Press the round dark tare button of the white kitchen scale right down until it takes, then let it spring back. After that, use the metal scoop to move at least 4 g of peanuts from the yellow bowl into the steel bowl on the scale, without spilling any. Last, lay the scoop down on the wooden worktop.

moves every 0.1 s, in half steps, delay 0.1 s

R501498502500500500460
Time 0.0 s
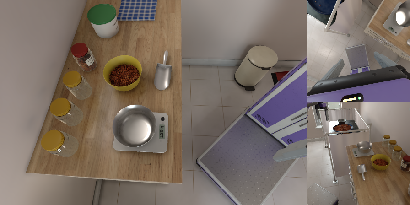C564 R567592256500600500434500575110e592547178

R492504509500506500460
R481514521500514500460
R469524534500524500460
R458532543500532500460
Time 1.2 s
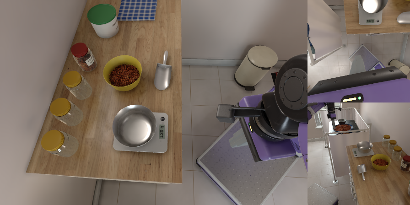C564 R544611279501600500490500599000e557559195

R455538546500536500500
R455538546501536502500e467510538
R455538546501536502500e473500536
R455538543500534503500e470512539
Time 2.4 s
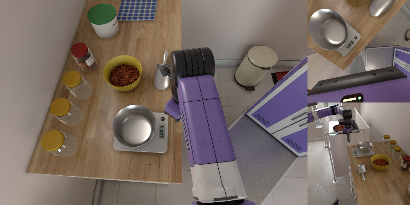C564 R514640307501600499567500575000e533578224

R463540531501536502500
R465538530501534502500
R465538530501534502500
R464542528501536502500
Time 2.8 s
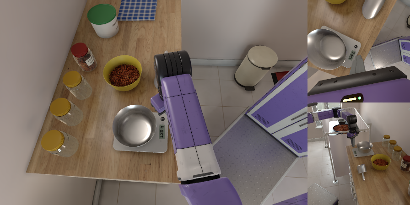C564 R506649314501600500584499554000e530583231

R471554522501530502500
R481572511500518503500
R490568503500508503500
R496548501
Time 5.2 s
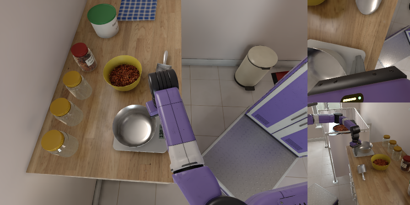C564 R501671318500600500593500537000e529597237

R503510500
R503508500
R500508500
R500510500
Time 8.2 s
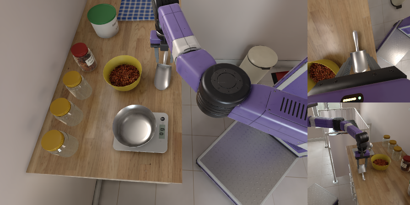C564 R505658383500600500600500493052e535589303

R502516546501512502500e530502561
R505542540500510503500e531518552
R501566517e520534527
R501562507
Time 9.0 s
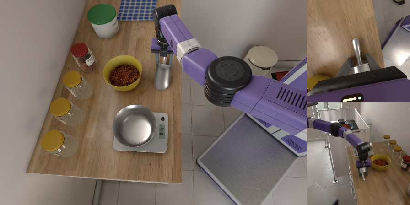C564 R505676390499600500599501487052e542597314

hold
hold
R502496499500500500460
R502496499500500500460
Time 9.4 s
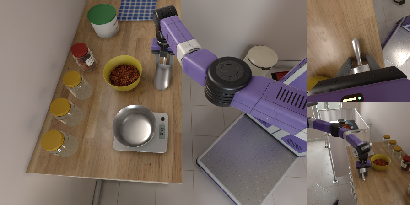C564 R505677391499600500599501487052e543598315

R502496499500500500460
R502496499500500500473
hold
hold
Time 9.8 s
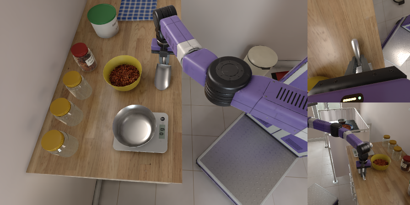C564 R505677391500600500599500487017e543598315

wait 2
R502482499
R502462499
R496436498503496500500
R487416498507492499500
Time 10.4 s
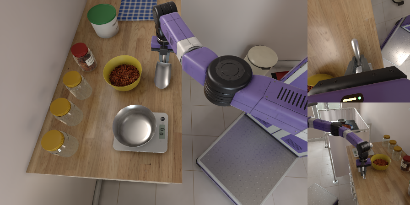C564 R505672391499600500599501488017e542596314

R472404498512486498500
R460406500514480498500
R452414496518474500500e479458468
R448422494523472502500e474464457
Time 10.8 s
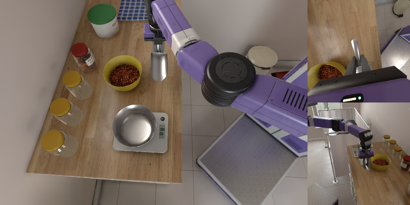C564 R497652391500600510600500500017e538588309

R445432494525474502500e474474454
R444442495524474503500
R441448495525474505500
R438446495526476506500
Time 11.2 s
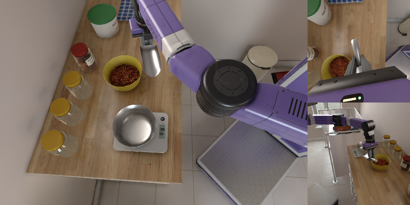C564 R483637390492595529597501524017e532581297

R440450494525476508500
R442454494523476509500
R441458492525476511500
R441460492526476512500e486498452
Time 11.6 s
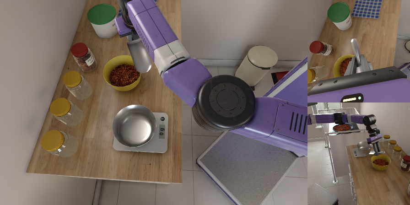C564 R469628388480588544591501541017e529581288

R443464491524478513500
R444466490523478515500
R445468491523476515500
R447470493523476515500
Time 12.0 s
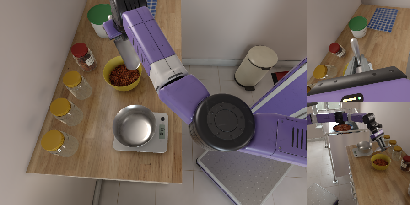C564 R457622387465578552584501555017e527581281

R445472494523478518500
R445474494521478519500
R445476497521478519500e497510490
R448476500520480520500
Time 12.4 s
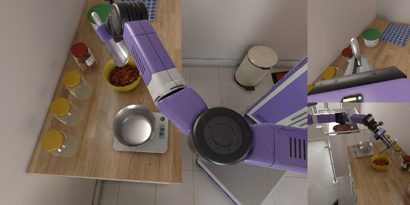C564 R445617385446563556573501569017e526584276

R456480501515482518500
R470486502510488512500
R487490503505494506500
R497494500
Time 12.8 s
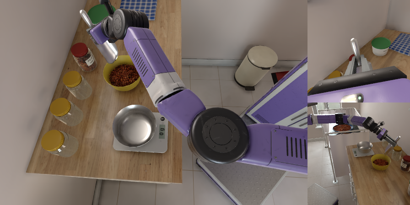C564 R436614386434551555565501576017e526587276

hold
hold
R508496494506498508500
R514498486513496515500
R519502479519494523500
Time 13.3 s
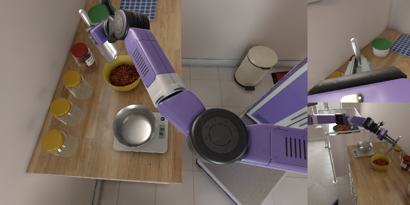C564 R437614385431546556563501577017e526591272

R523504478522494529500
R527508477523494530500e515604456
R530514477523494530500e527616467
R530524477524494532500e542632478
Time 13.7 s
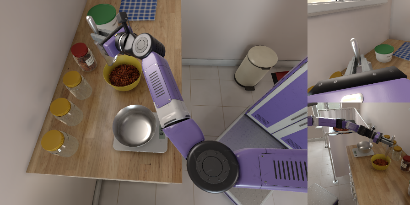C564 R441616381423526558560501580017e528605264

R532532476524494532500e556642489
R533544477523494530500e572642502
R533552477520494530500e583634511
R529552481514496522500e574602513
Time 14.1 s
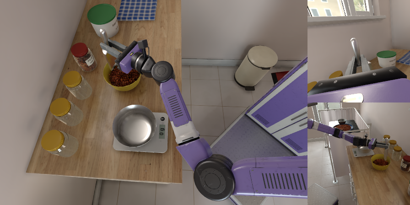C564 R448624376417494556556500583017e543641261

R524542485508498512500
R521524485
R524512482
R527504482
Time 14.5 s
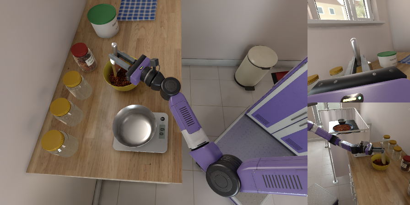C564 R453632372418485554555500583017e552651260

R528502484
R525500484
R521500485499500498500
R508496494495500491500
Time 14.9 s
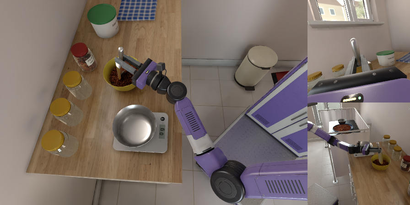C564 R458633369418485554555500583017e555654257

R491494508489500483500
R473494520482500476500
R459496529480500470500
R458498531477502467500e422388519
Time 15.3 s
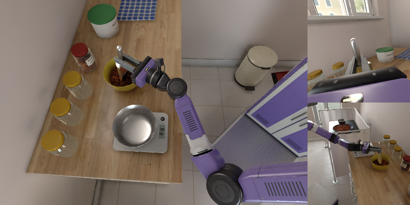C564 R456633370417498555555500583017e547645255

R462498529477502467500e431384524
R465498527479504468500e444386529
R469498529477508470500
R474498528477512470500
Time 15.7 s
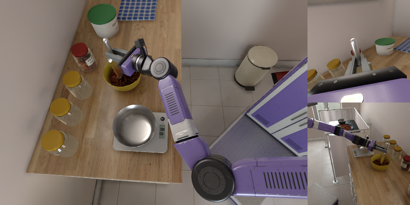C564 R447633377420527554556501583017e533622261

R478500529478514471500
R488498529481520474500
R499498527483526480500
R511496522486530486500
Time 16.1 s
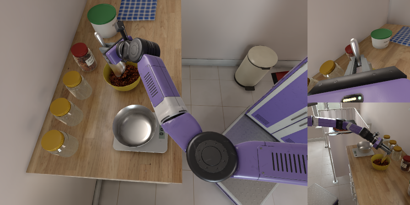C564 R442634383435551556565501576017e527601270

R520496520489534491500
R527494519493536495500
R530494517495538497500
R531496515492538496500
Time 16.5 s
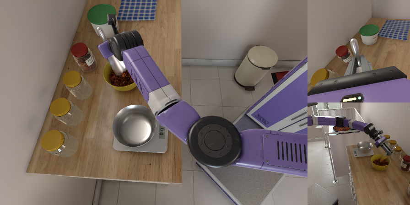C564 R444634388454561565582502557017e527595275

R533496514490538498500
R533498514489536499500
R536500514487536500500
R539502515484534506500
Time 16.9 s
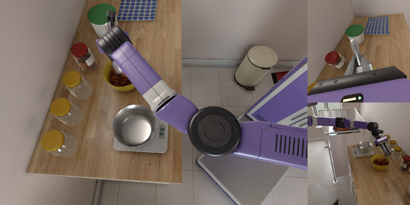C564 R452634392477567571596503528017e529593286

R540504513482532510500
R540504510479528512500
R542506506479526515500
R542510504479526518500
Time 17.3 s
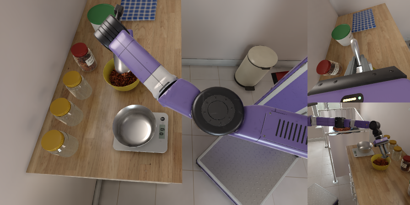C564 R459635395487574566599511507017e530591292

R543510501480528520500
R541510499480528517500
R537510497480528514500e503482516
R537510500478528511500
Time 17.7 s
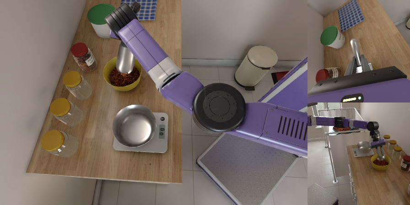C564 R468639395489582556596524484017e531589292

R536510499477528509500
R534512497477528509500
R531506497475526511500
R530506495475526513500
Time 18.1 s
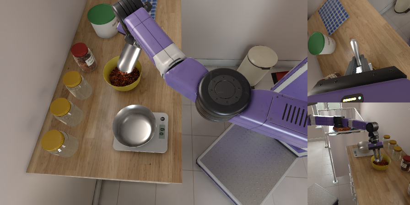C564 R475642395493590543588526459017e533586299

R528508492476526515500
R525508489477526517500
R525508487477526517500
R523508483477524517500
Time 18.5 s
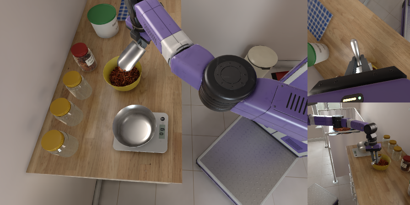C564 R481644394490596528574526438017e536583304

R521506482476524515500
R517506480475524513500
R516504479473524512500
R512504477472524510500
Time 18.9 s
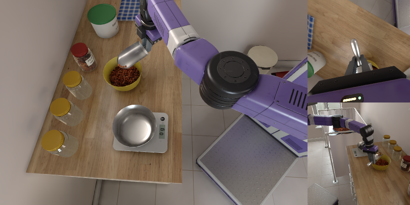C564 R485647390483598513558520421017e536582306

R510502478471522509500
R506500476471518509500
R506498474475516508500e512488521
R511498457484510506500e485486473
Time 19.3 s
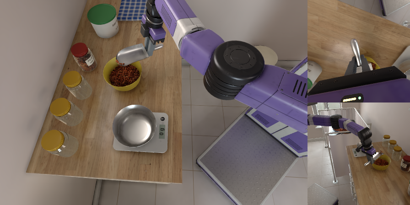C564 R487648386477597495543506410017e540581312

R516496445e464486436
R506496482
R493496532
R500498516
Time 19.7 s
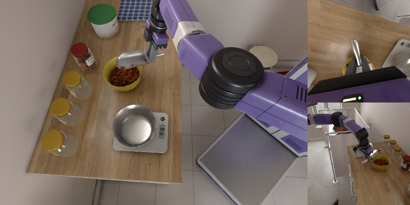C564 R488648378474596490539501408017e536579306

R511496467
R504494483
R491496536
R493498545
